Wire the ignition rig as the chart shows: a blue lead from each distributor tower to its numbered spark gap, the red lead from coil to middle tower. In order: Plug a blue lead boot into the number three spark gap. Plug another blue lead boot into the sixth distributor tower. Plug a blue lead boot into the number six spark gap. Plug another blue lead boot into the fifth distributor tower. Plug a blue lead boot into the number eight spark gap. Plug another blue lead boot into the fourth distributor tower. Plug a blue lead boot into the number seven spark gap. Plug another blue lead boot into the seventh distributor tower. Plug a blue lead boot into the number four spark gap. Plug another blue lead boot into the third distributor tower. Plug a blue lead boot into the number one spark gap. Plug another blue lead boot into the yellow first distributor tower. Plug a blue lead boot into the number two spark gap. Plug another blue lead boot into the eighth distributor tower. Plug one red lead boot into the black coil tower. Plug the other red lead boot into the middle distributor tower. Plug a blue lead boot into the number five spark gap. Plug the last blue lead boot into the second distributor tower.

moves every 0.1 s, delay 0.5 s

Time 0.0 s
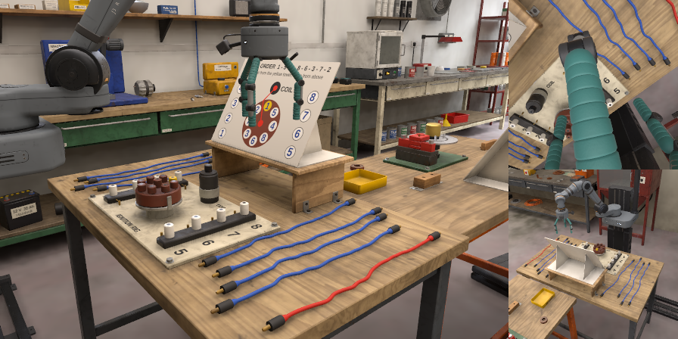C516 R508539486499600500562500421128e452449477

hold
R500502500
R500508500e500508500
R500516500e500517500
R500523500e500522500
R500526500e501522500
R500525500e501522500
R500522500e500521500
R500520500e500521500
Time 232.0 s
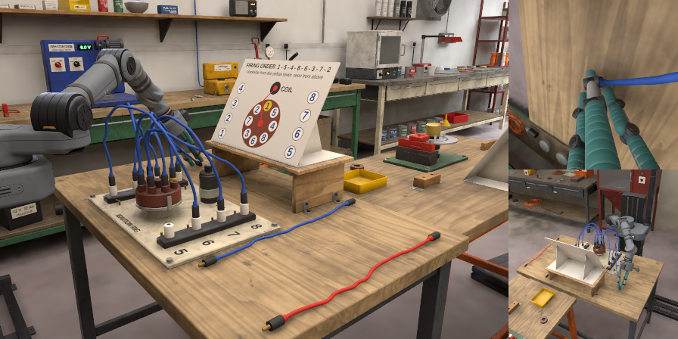C516 R446601632543584532509531405026e406511557

R500499500
R500497500
R500494499
R500490499
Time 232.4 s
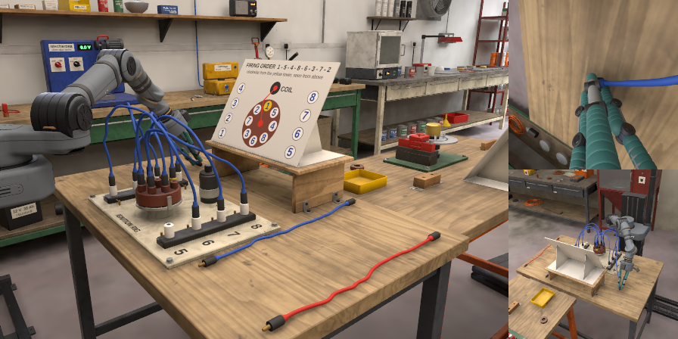C516 R446601633543584532509532406019e406511557

R500487500
R500484500
R500483500
R500485500
R500488500
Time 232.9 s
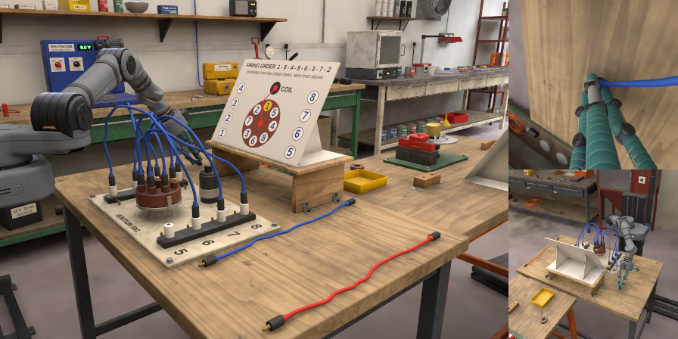C516 R446600632543584532509531406019e406510557

R500494500
R500498500
hold
hold
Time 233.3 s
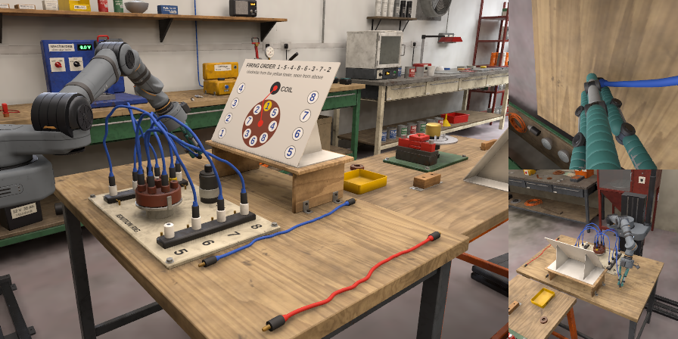C516 R446593633543584532509532406019e406506555

hold
hold
hold
hold
hold
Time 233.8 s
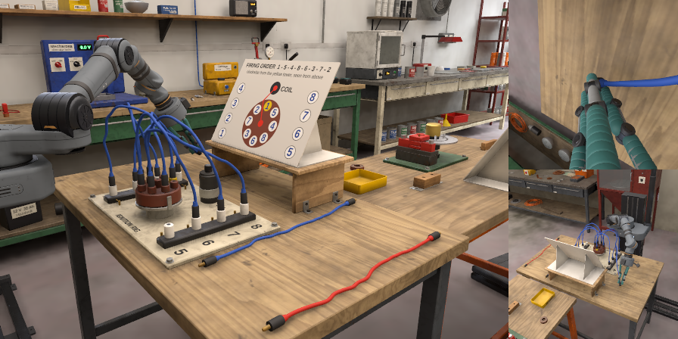C516 R446590633543584532509531406019e405504555

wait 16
R501488490499502504500
R502476479497505507500
R504465469495507510500e509474484
R503459464494508512500
R504457461493509513500
R503456460492509513500
R503457460491509513500
R503458459491510513500
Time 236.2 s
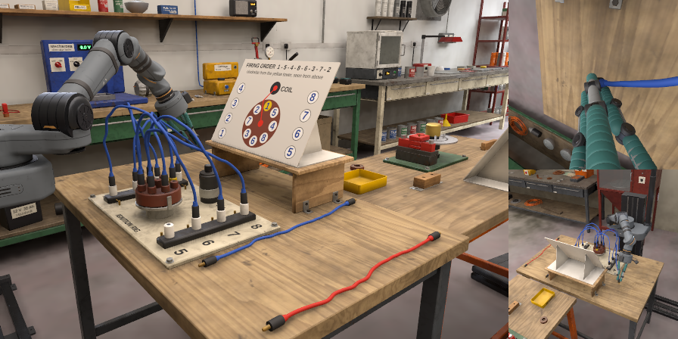C516 R447583627539588528502529404019e407499552

R503461456490511513500
R504466451488511514500
R504477446486512514500
R504489443485513514500
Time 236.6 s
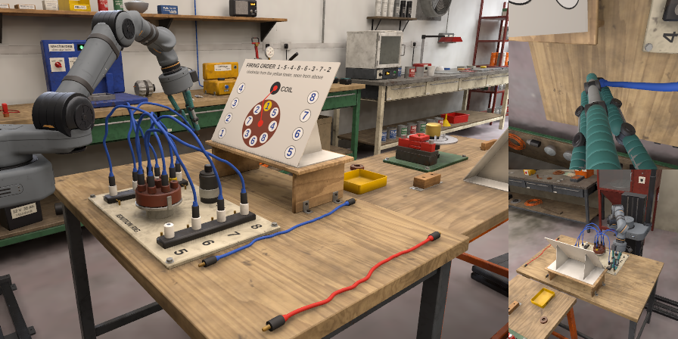C516 R449564610525596516486519403019e411487544

R505502442484513514500
R505514442483512514500
R505523444483510513500
R504527446484509512500
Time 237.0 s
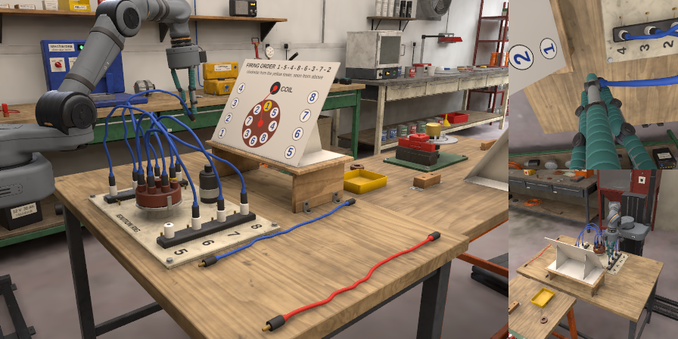C516 R451547590507600499468501405019e416481540

R501528446485509510500
R497527447486508509500
R488523451488505508500
R479518457491502506500e501497479
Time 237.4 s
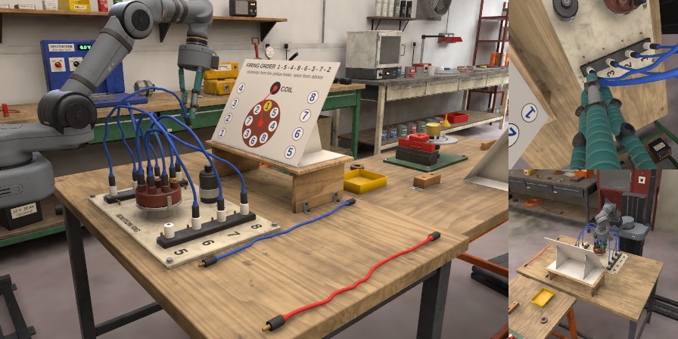C516 R453550566485596477454473415019e424482538

R477513465494501504500
R480509474497500502500
R486508485499500501500
R491507492
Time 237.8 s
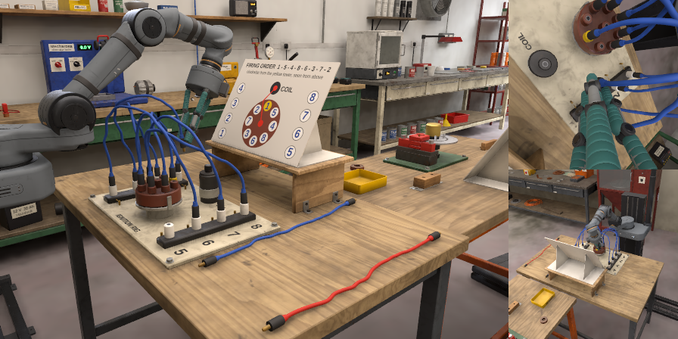C516 R453562542467586461450449430019e433487534

R496504496
hold
hold
hold
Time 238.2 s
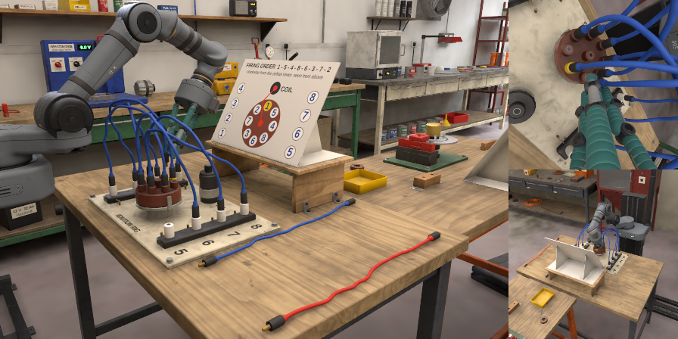C516 R444567528462581454453441435019e432484526

hold
hold
R501501500
R501503501
R501505501
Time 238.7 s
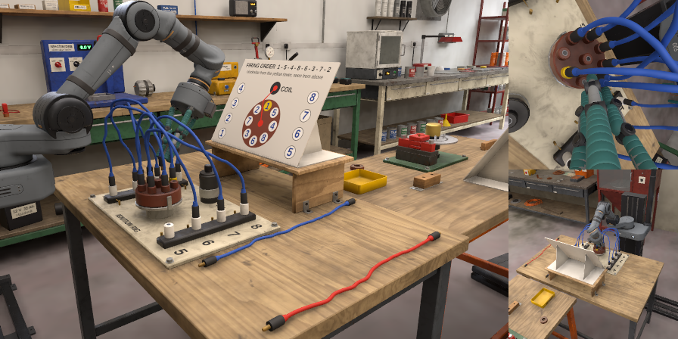C516 R443569527462581454452441435019e431483524

R500505500
R500505500
R500505500
R500506500
R500506500
R500504500
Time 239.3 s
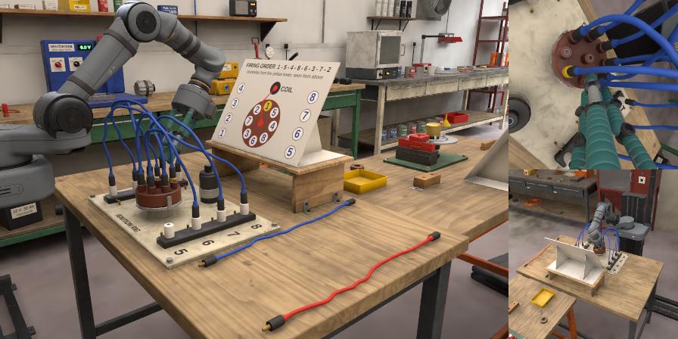C516 R443570527462580454453441435019e432484525

hold
R500501500500500500500
hold
hold
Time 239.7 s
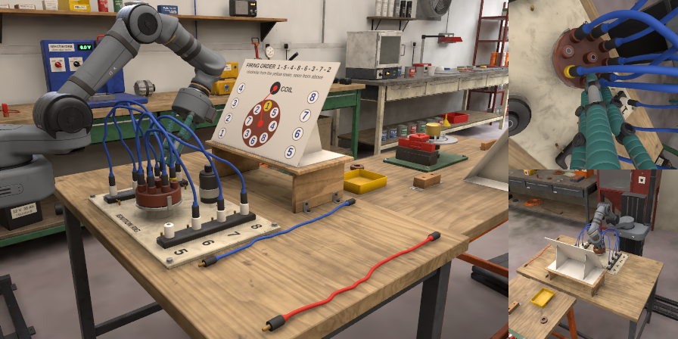C516 R443573527462580454453441435019e432485525

R500505499
R499509499
R499510499
R500510500
R500511500
R500509500
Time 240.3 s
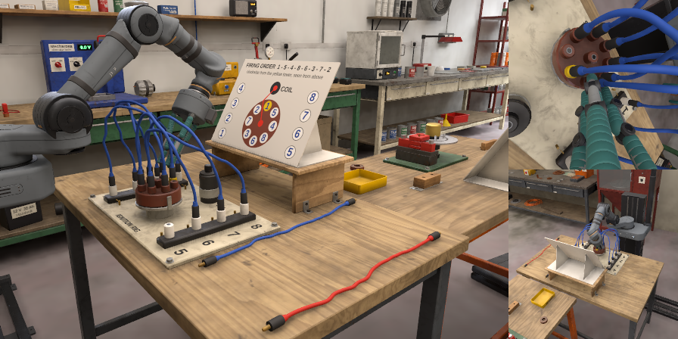C516 R443573527462580454453440435019e433485525

R500510500
hold
hold
hold
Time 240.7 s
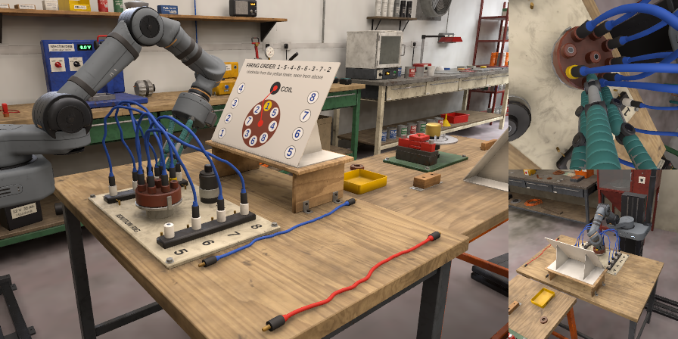C516 R443576527462580454453440436019e434487526

hold
hold
hold
hold
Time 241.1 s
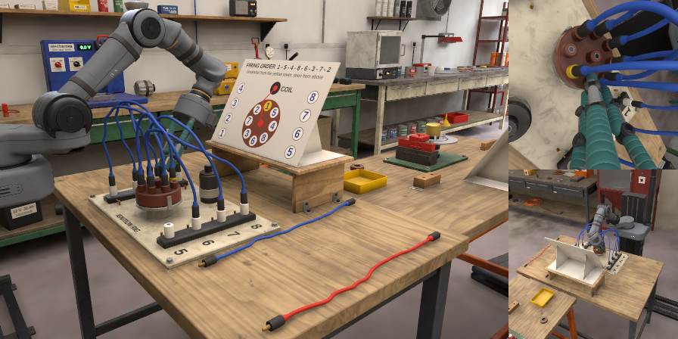C516 R443576527461579453453439436019e434487527

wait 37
R499508498503500499500
R499508498504500499500
R499507498
R499505498502500499510
R499505498502499499508
hold
hold
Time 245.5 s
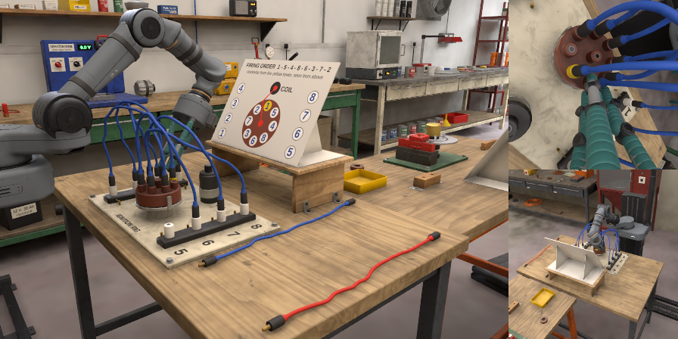C516 R443576527462580454453440436018e434487526

hold
hold
hold
hold
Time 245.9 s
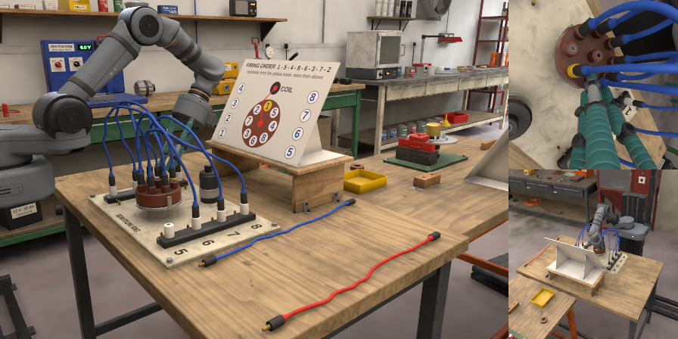C516 R443577527463581455453442434024e433486525

R501499500
R503494503
R506486507500500500510
R510477512
R514470515500500499500
R521462512503498498500
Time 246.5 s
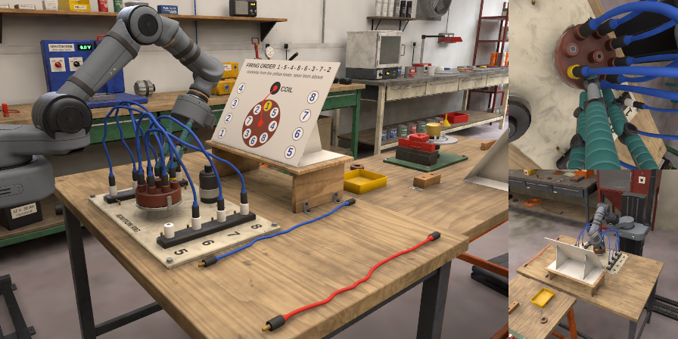C516 R442577527463582456452443433026e433486524

R526456505508494496500
R529456491513490494500
R528458478516486492500
R519458471517484491500
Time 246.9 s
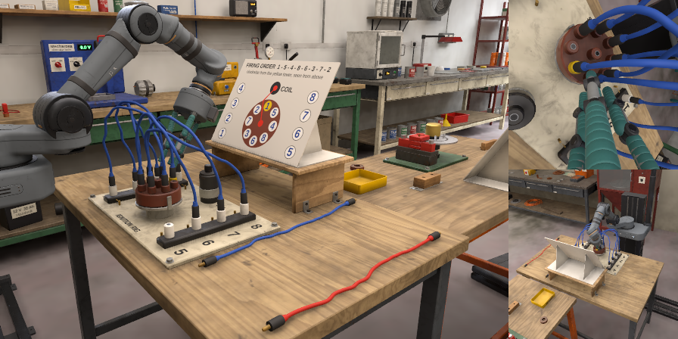C516 R445571529463582456452443433031e433485526

R507456470518482491500
R492455472517481492500
R480456474514482494500
R476464479511485496500
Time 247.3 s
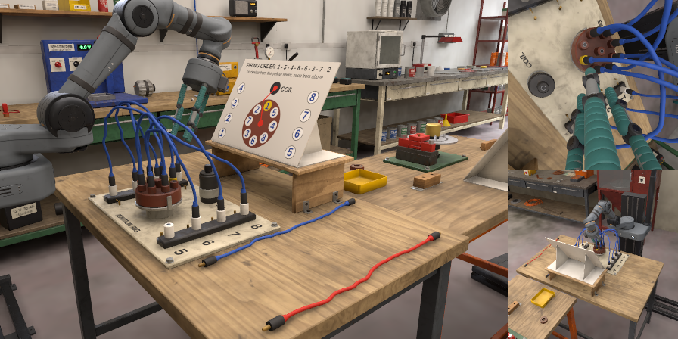C516 R456553531472589464455455423036e430479522

R477473484508488498500
R482482490505492499500
R488488494503495500500
R494494497
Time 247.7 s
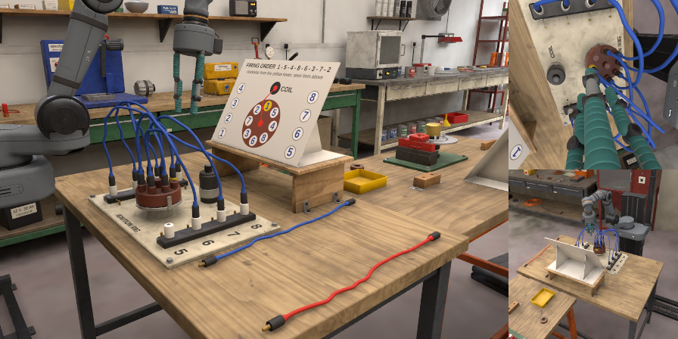C516 R460534519491599485474484405036e415467500

hold
R500501501500500501500
hold
hold
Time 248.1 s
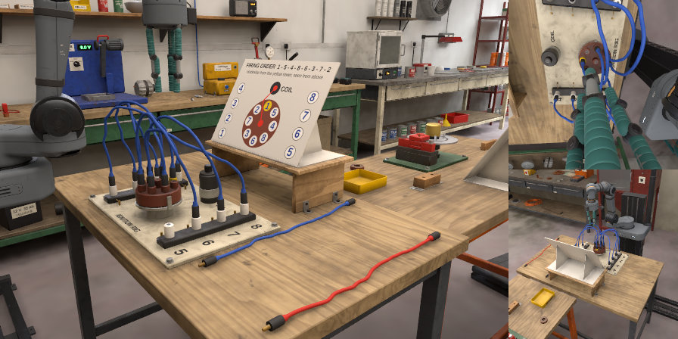C516 R450521511499600499492498400036e400464487

B500499500
B500494500
B500485500
R501500498 B500474500
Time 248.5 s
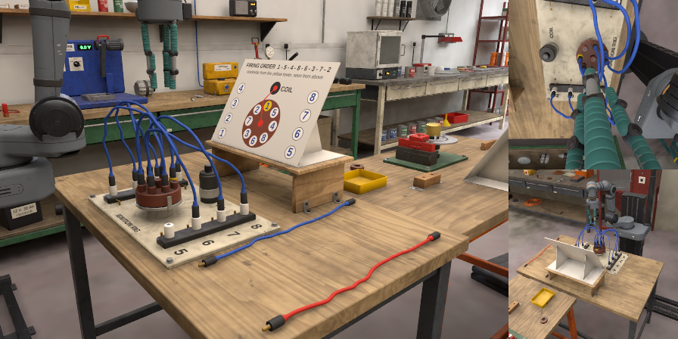C516 R449519511498600500494500400036e399463486

B501464500
B501456500
B500448500
B500442500
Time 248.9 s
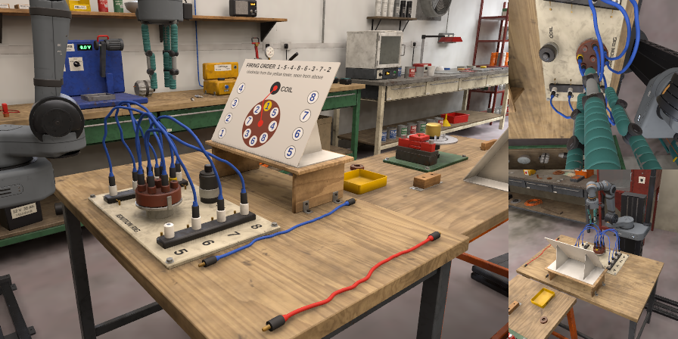C516 R449519510498600500494500400036e400463485

B500437499
B500435499
B501433500
B501433500
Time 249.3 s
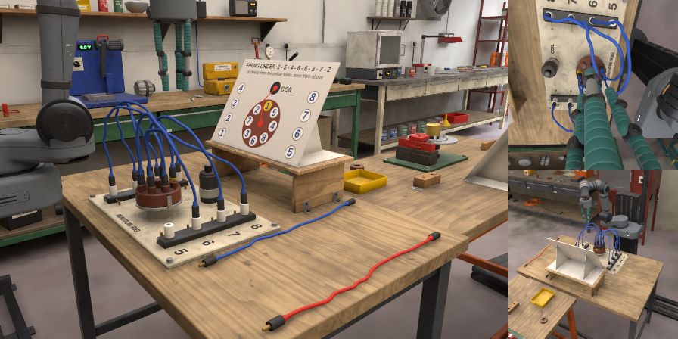C516 R460519497498600500494500400036e409463474

B500436500
B500441500
B500446500
B501454500
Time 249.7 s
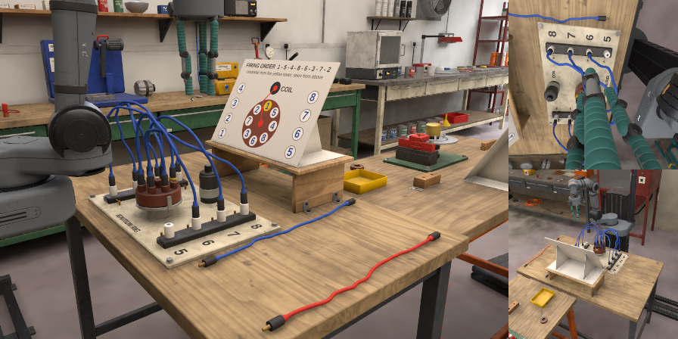C516 R477519474498600500494500400036e426463452

B501462500
B500471500
B500480499
hold
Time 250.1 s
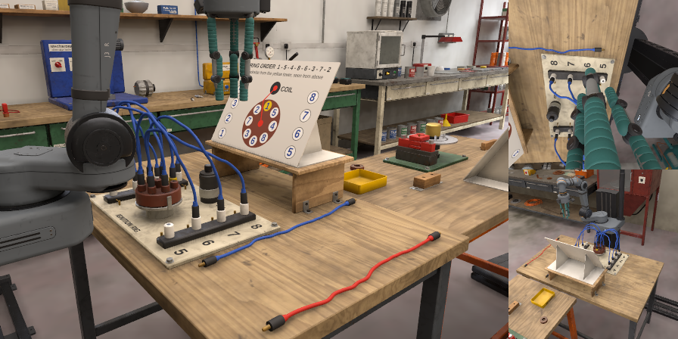C516 R494519452498600500494500400036e443463430

hold
hold
hold
hold
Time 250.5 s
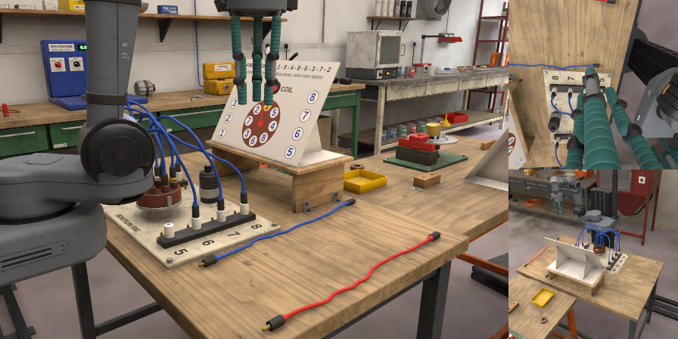C516 R504519440498600500494500400036e454463416

hold
hold
hold
hold
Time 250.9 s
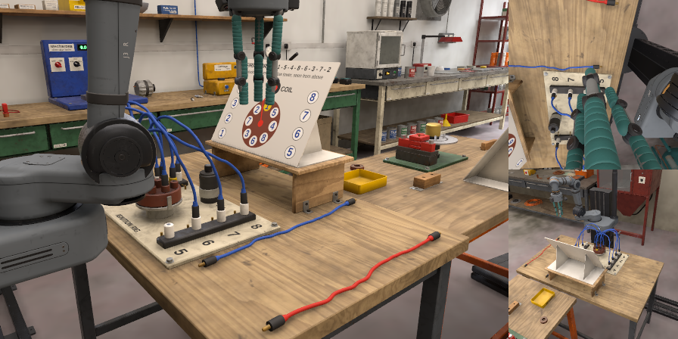C516 R504519440498600500494500400036e455463415

R504510495498499503500
R508522490496498506500
R513534486494497508500
R516541482492496510500
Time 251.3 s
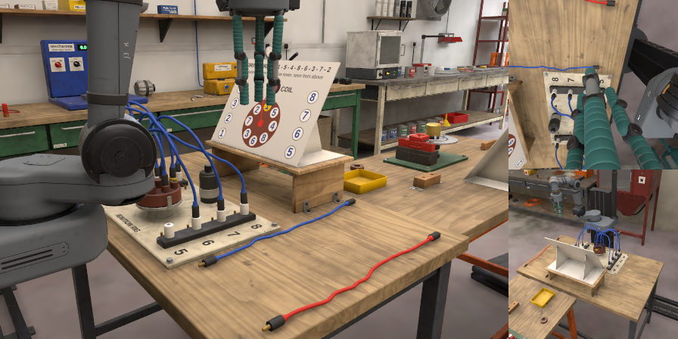C516 R505519439498600500494500400036e455463415

R517544479491496511500
R518546478491496512500
R519547479491496512500
R518548479491496512500
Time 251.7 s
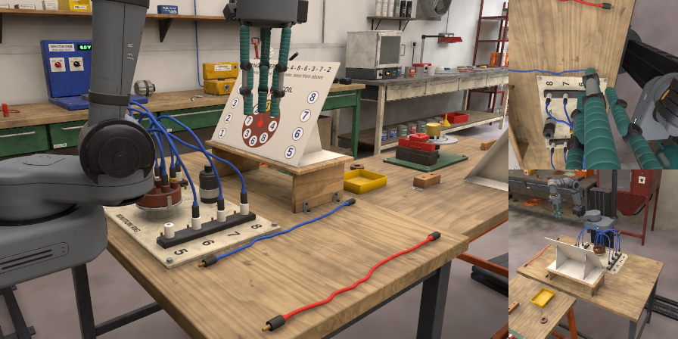C516 R507526436492600496496495400036e459464416

R517548480491496512500
R517548480492496512500
R518549481492496512500
R517548482492496512500
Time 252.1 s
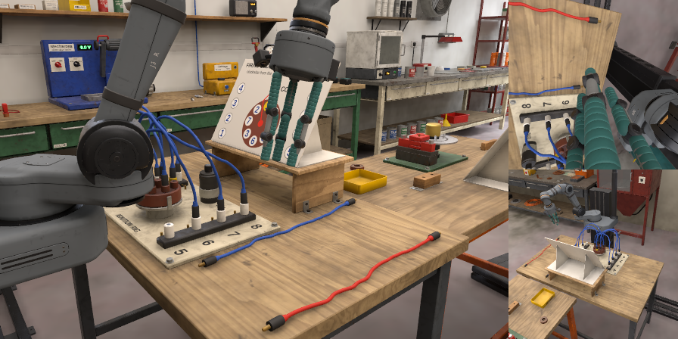C516 R514546427474595481504482402036e475469420

R514542484493496510500
R512534487495496508500
R509524491496497506500
R506516494497498503500
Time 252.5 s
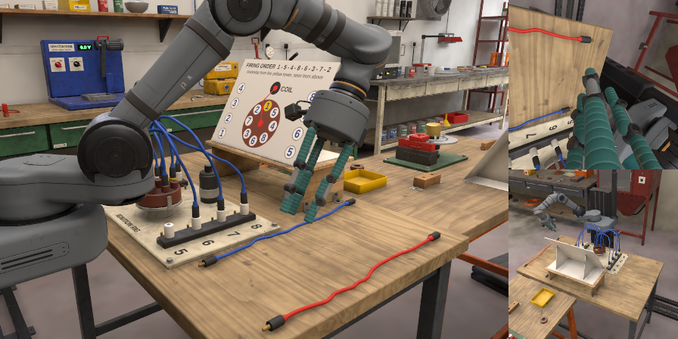C516 R522567418457584468515471405036e497483426

R504508498499499501500
hold
hold
hold
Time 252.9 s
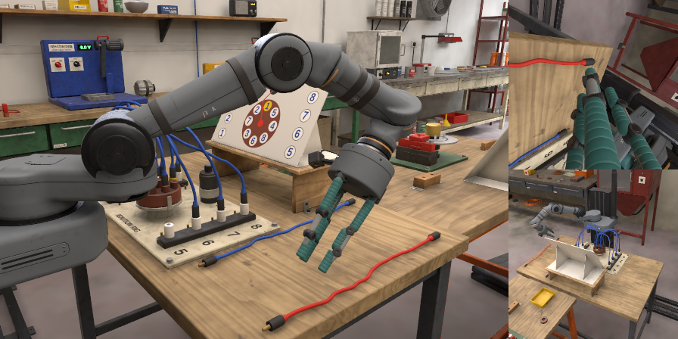C516 R527584412445572458525466409036e513504430

hold
R500500500
R497503498
R491508495
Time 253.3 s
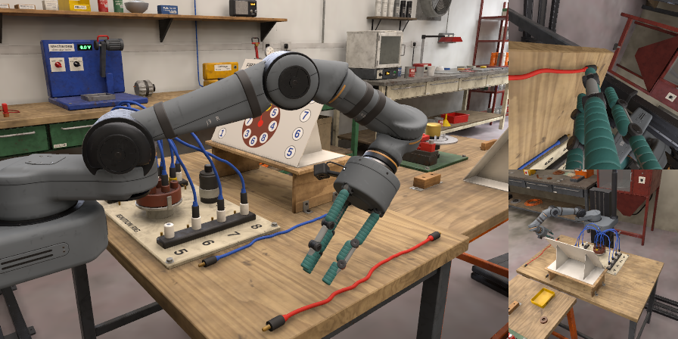C516 R528587411444571456526465410036e517511431

R484513492
R479517489500499499500
R478519488
R480518489500499500500e495498489
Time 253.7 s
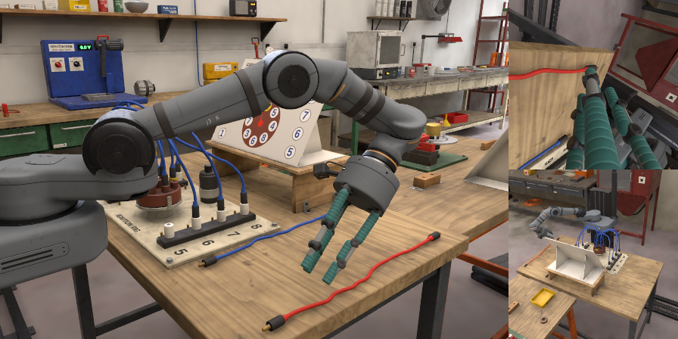C516 R528587411445571456526465410036e516511431

R484516490e496500490
R487514490
R491511494
R495507497
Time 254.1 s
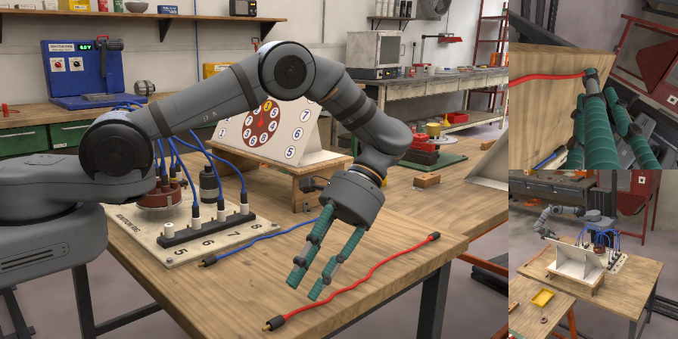C516 R520594407445571455527464411036e515507429

R498503498500500500464
R499501498
R499501499
R500501499
